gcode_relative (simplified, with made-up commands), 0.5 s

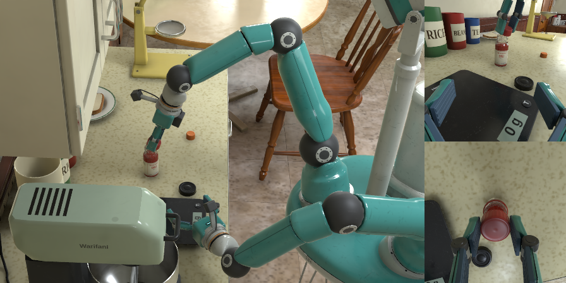R 366 -533 125, 16 -26 -95, -86 -51 0, 38. L 446 -314 86, -22 -98 -3, -98 22 0, 96. Camera 1358 641 1362, -56 -54 -63, -72 70 4

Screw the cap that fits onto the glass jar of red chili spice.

T1 G91 G1 X4.8 Y-9.1 Z-5.0 A4.2 B2.2 C0.1 S28.4
